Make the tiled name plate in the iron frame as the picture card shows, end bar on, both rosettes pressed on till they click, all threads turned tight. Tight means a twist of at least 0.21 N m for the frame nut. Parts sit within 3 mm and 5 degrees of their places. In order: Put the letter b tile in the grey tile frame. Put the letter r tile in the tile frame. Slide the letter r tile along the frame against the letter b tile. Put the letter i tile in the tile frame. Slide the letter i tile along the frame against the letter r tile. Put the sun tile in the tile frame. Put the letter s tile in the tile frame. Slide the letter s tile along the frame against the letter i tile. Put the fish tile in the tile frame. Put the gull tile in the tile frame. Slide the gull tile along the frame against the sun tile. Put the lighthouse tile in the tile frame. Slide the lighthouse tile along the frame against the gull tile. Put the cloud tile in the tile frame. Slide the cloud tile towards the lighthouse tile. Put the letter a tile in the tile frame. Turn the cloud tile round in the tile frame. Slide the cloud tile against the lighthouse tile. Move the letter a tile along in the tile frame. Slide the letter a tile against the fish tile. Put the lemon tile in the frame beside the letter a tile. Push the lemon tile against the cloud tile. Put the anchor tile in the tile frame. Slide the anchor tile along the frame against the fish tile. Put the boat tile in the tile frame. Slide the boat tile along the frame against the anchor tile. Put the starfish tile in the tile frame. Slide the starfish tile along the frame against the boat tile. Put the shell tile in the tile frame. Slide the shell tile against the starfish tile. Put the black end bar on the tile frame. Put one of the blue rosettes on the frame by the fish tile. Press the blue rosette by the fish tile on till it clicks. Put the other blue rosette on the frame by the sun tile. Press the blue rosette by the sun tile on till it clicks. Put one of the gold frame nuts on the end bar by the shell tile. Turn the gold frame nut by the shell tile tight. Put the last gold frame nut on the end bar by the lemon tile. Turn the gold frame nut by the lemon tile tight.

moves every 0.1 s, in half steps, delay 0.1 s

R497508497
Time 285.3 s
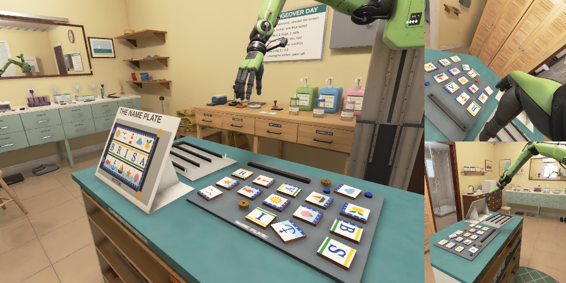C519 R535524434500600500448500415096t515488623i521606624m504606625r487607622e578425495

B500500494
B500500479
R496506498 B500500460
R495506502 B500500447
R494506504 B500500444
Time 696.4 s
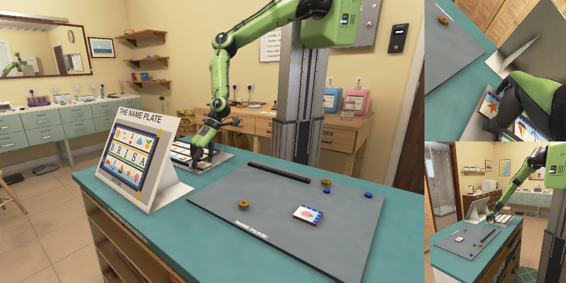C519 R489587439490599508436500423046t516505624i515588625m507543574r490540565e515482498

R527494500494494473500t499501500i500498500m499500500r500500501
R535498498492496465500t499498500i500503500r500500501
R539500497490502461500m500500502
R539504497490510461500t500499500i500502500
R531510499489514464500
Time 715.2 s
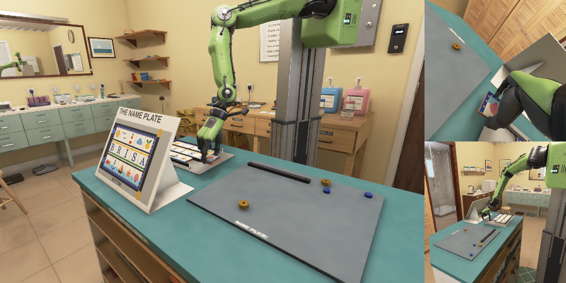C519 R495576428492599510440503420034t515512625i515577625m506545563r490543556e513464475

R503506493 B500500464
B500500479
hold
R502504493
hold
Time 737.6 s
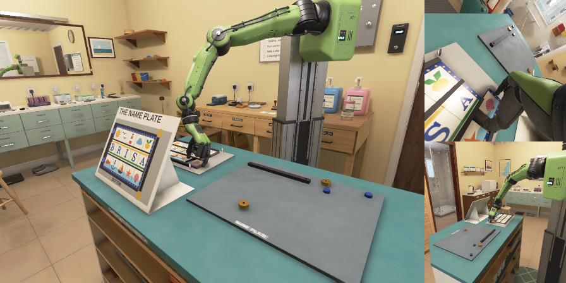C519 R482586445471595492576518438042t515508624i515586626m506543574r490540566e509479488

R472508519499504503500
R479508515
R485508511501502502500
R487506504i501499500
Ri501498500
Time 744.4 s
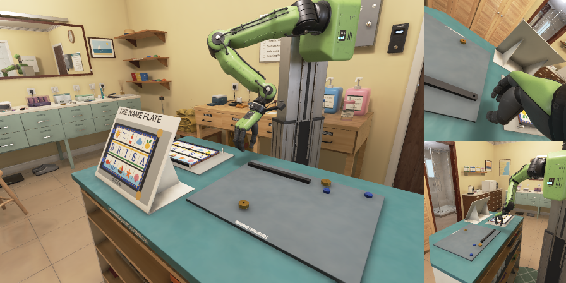C519 R532576449496600504416499446031t515524624i523571626m506570625r490540566e509481494

hold
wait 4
R506506505500500500500
R506508505
R506508505
hold
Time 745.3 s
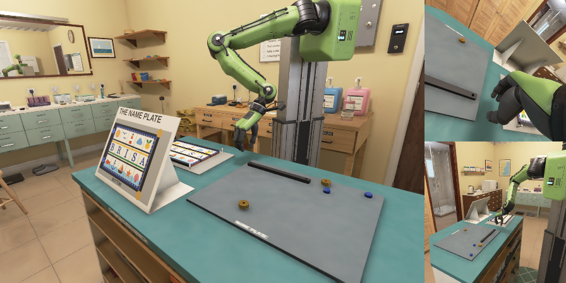C519 R532576450495600504416499446031t515524624i523571626m506570625r490540566e510482495

hold
hold
B500500503
B500500515
B500500533
R504506501 B500500550
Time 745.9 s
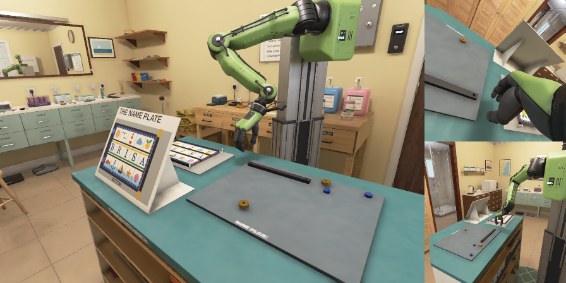C519 R533576449496600504417499445031t515524624i523571626m506570625r490540566e510483494

R506506498 B500500561
B500500565
B500500561
B500500550
B500500533
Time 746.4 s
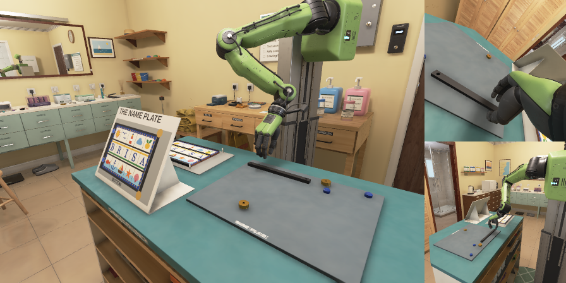C519 R550576431495600503430499429031t515524624i523571626m506570625r490540566e518483471

B500500514
R500506506
hold
hold
hold
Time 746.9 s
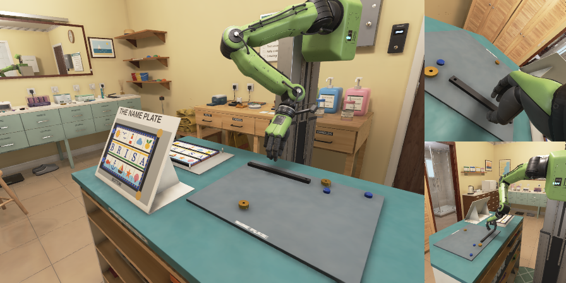C519 R555576427494600503434499425031t515524624i523571626m506570625r490540566e521483464

hold
hold
hold
hold
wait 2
R500516494498500498500
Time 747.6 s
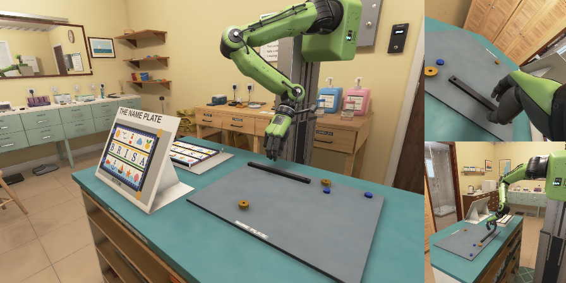C519 R555576427494600503434499425031t515524624i523571626m506570625r490540566e521483464

R496528482498502496500
R493536474496502494500
R493538472496500492500
R498534480498500496500
R502528492502500502500
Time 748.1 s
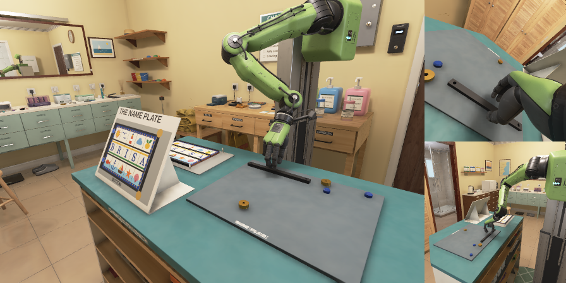C519 R554583421499600501433500426031t515524624i523571626m506570625r490540566e522488468

R504520500502500504500
R502516502502500504500
hold
hold
hold
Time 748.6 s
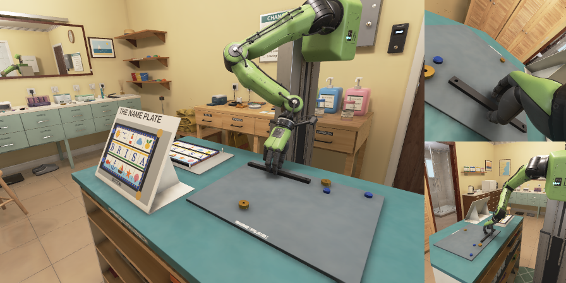C519 R554586420497600503433500426031t515524624i523571626m506570625r490540566e524495473

R502506504
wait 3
R502510504502500502500
R504512502502500504500
R504514502502500504500
R502512502502498504500
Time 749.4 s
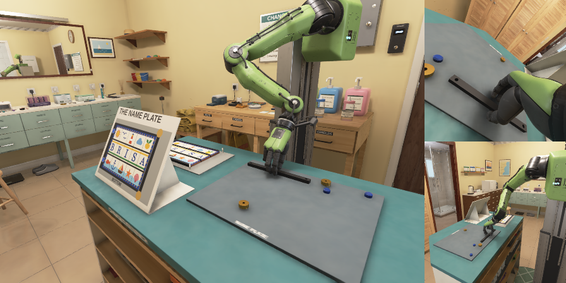C519 R554587420496600504433500426031t515524624i523571626m506570625r490540566e525497474

R502510504
hold
hold
Rt500505500i500494500m500495500
hold
Rt500505500i500493500m500495500
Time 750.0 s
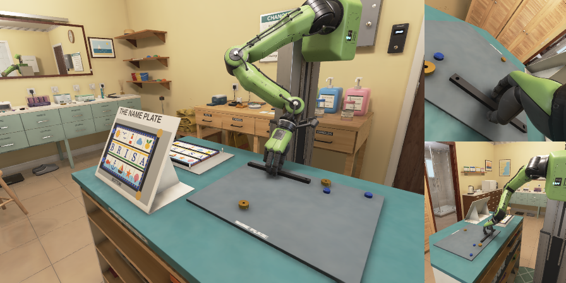C519 R554587420494600505434500425030t515525624i523570626m506569625r490540566e526498475

R504508504500500500500t500504500i500492499m500495500
Rt499504500i500492499m500495500
Rt499504500i500493499m500495500
Rt500504500i500497500m500494500
Rt500502500i500500499m500499500
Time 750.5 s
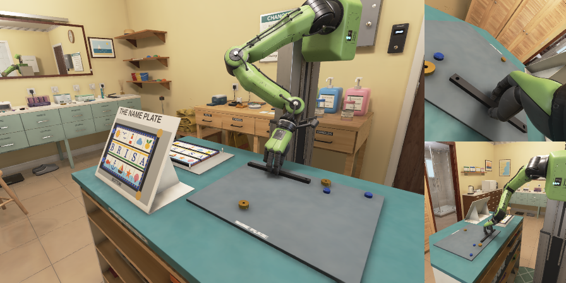C519 R554587420494600505433500425014t515532625i524561626m506561626r490540566e526499475

Rt501508498i499496499m500496498r500500499
Rt501515494i499492497m500493495r500500497
Rt502521492i498488496m499489494
Rr500500497
Rr500500497
hold
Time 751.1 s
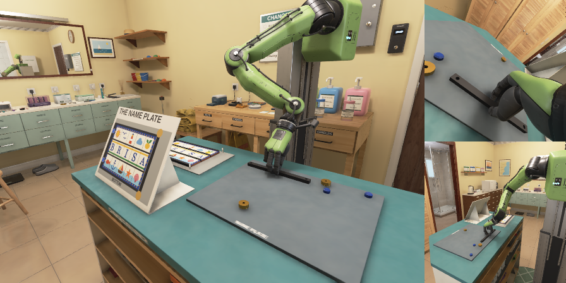C519 R554588420494600505433500425011t515534624i523560625m506560625r490540563e526499475

Rr500500497
hold
Rr500501497
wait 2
Rm500490496r500501498
R504508506
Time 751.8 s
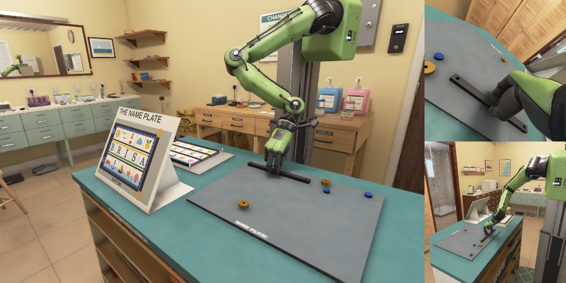C519 R554588420494600505433500425011t515534624i523560625m506560625r490542557e526499475

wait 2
R502502504
R502496504498500500500
R502484504496500502500
R504478506
R504478506496498502500
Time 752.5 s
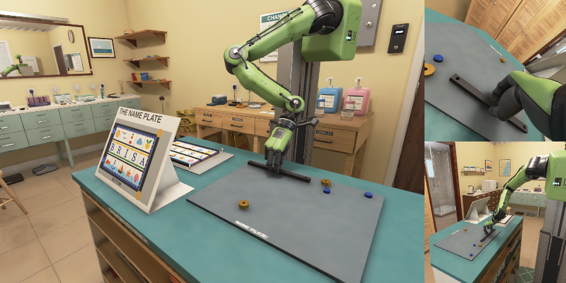C519 R554586420494600504433499425011t515534624i523560625m506560625r490542556e525496473

R504486506
R504496506
hold
hold
hold
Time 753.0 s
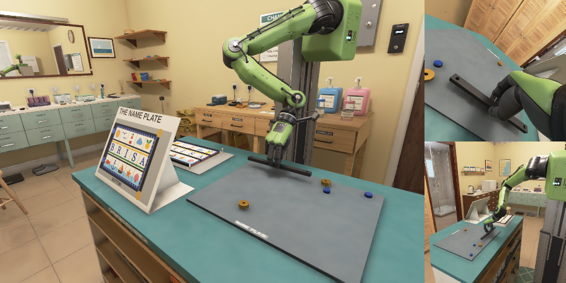C519 R554581420493600502434497425011t515534624i523560625m506560625r490542556e523491470

R504502504
R504494504e498484496
R502480504e498470496
R502468504e498458498
R502468504e498458496
R504480504e498472496
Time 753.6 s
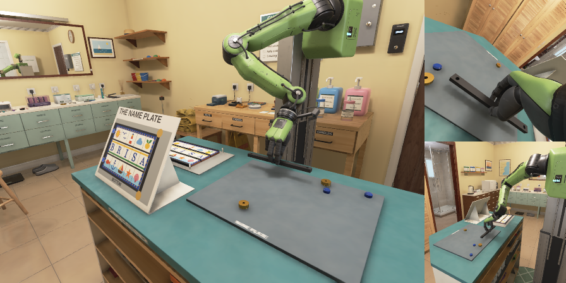C519 R554577420493600503434497425011t515534624i523560625m506560625r490542556e523487470

Re498486494
hold
R502506504
hold
hold
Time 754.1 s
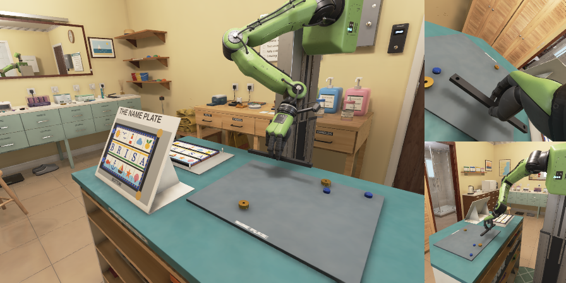C519 R554574420493600503434497425011t515534624i523560625m506560625r490542556e523484470

R502508492500492500500
R497514474500484498500
R491520444500468498500
R484522422500456498500
R478518410502448500500
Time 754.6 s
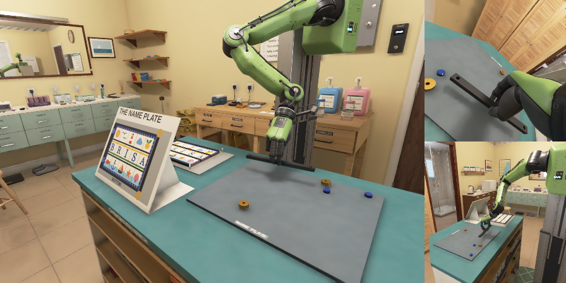C519 R552576412494600502447498415011t515534624i523559625m506559625r490542556e523482466

R474512411502446500500
R470506417504446502500
R468504425504446502500
R464502435506446502500
R461502449506448502500
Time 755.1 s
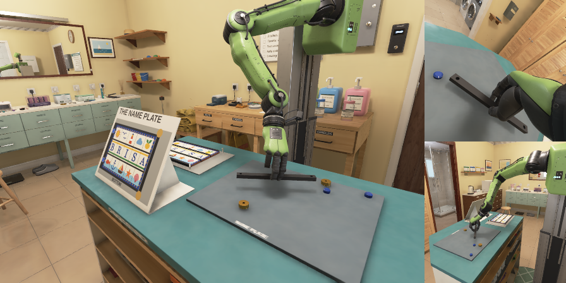C519 R544578392492600502492502400011t515534624i523560625m506559625r490542556e524473453

R453502465506450502500
R448502483508452500500
R436502503508452500500
R424504522510454500500
R411506546510458500500
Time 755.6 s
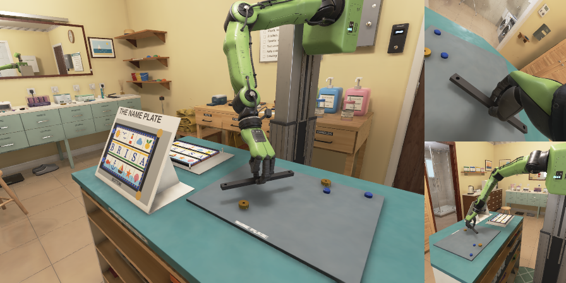C519 R530577388490599505536509407011t515534624i523559625m506559625r490542556e525468448

R404504568510460500500
R402502590508464498500
R408500606508468494500
R419502620506472492500
R431502628502476490500
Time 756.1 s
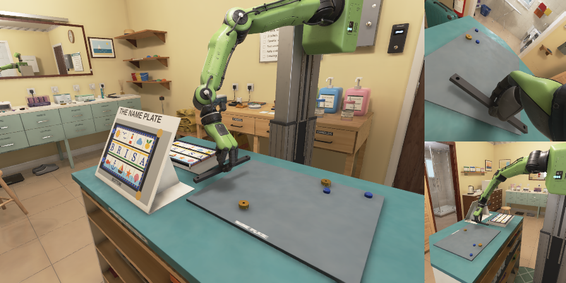C519 R506576410490599509564514425011t515534624i523559625m506559625r490542556e523471456

R441504633496480488500
R447504637492484488500
R455506637490488490500
R465506627488490492500
R476506599490494496500
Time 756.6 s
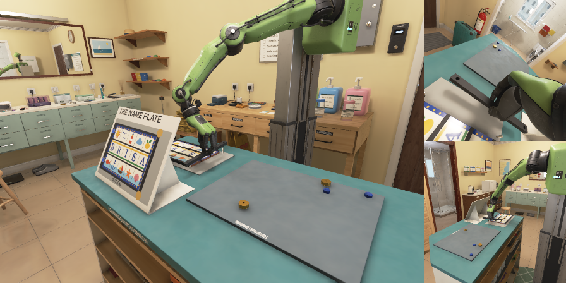C519 R493576444498600502576503435011t515534624i523559625m506559625r490542556e521479474

R485504562494496498500
R491504528
hold
hold
hold
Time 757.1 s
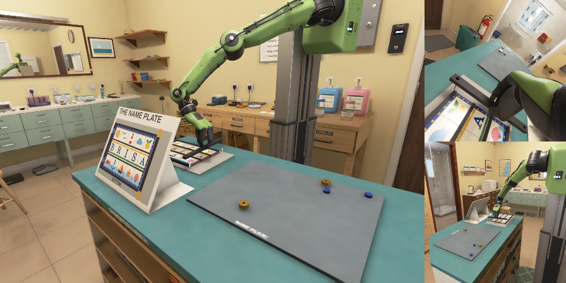C519 R491576456500600498578499437011t515534624i523559625m506559625r490542556e522483482

R496504500
hold
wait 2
Rt501520493i499490497r500501500
hold
R500510498
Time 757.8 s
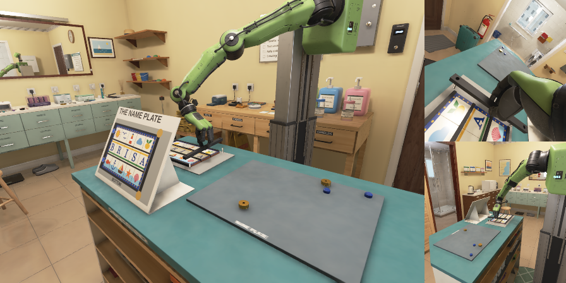C519 R491576456500600498578499437011t515534624i524559625m506559625r490543556e522483482

R506518496498498500500
R508524496496498502500
R508526498494498502500
R504520500
hold
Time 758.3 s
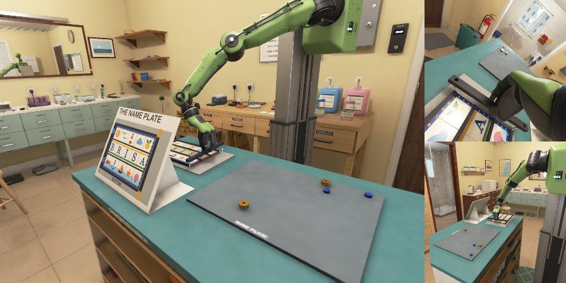C519 R493580455498600495578498438011t514534624i524559625m506560625r490543556e522484483

hold
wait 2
R494504498502502500500
hold
R494504498502502498500
hold
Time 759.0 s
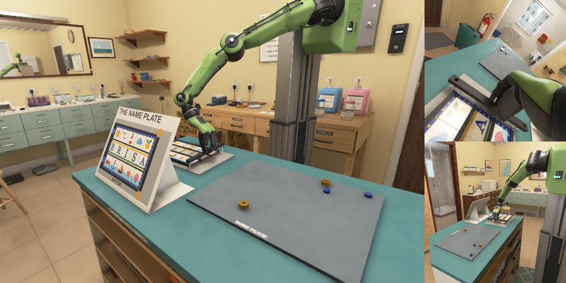C519 R493580455498600495578499437011t514534624i524559625m506560625r490543556e522485483

R496506498500502500500
R496504498
hold
hold
hold
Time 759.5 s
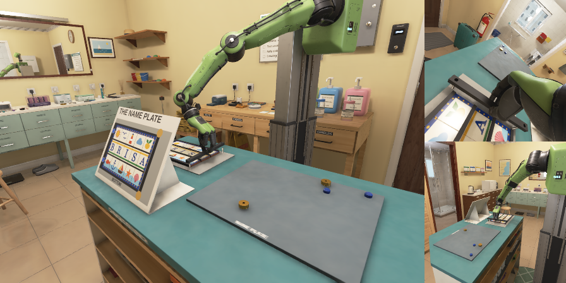C519 R493580455499600496577498436011t514534624i524559625m506560625r490543556e522485483

hold
hold
R498506500502502498500
hold
Rt503520493i498490496m500489495
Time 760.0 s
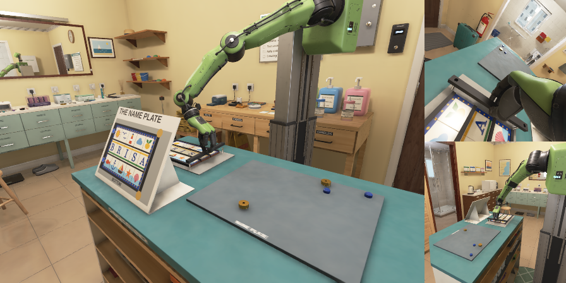C519 R493580455499600496576498435011t514534624i524559625m506560625r490543556e522485483

R494504500500500500500
hold
hold
hold
hold
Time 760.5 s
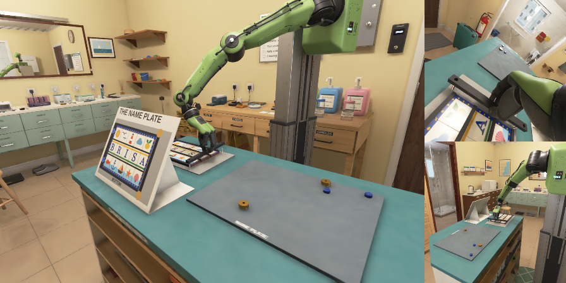C519 R493580455499600496576498435011t515533624i524559625m507559625r490543556e522485483

R496506498
R496514498e500508496
R496524498e500520496
R494528500e500524496
R494518500
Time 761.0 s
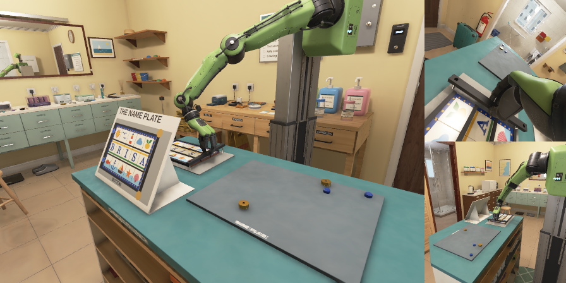C519 R493583455499600496576498435011t515533624i524559625m507559625r490543556e522487483

hold
hold
hold
hold
hold
R496510498e500504498
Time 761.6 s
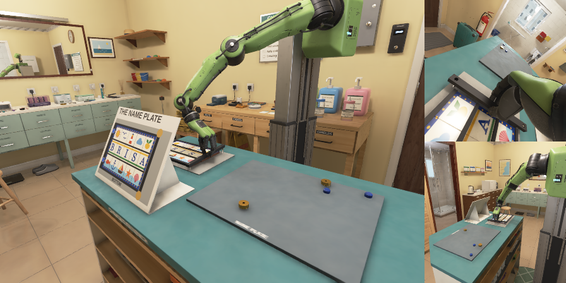C519 R493584455499600496576498435011t515533624i524559625m507559625r490543556e522489483

R496518500e500512498
R496520500e500516498
hold
hold
hold
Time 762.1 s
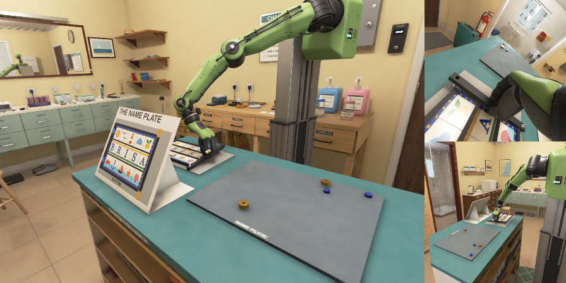C519 R493585455499600496576498435011t515534624i524559625m507559625r490543556e522491483

R498510502t504521492
R500510504
hold
R500512504
R500512504500502500500
hold
R500512502
R500514502
hold
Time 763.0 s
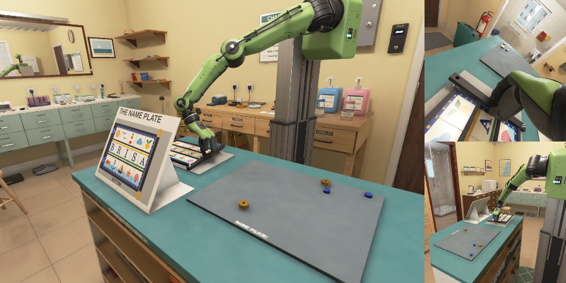C519 R493585455499600497576498435010t515534624i524559625m507559625r490543556e522491483

hold
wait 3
R500512502500502498500
R500510502
R500508502502500498500
R500506502502500498500
